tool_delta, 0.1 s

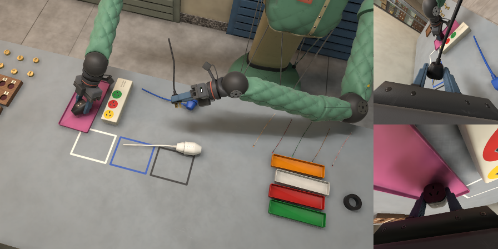R -387 1085 563, -40 82 -41, 70 -1 -72, 44. L -4 927 514, -92 39 -7, 34 87 37, 36. Camera 1112, 3 91 41, 100 -3 0

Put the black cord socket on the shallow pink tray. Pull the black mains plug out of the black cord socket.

R501500501500500500518 L500500500500500500490
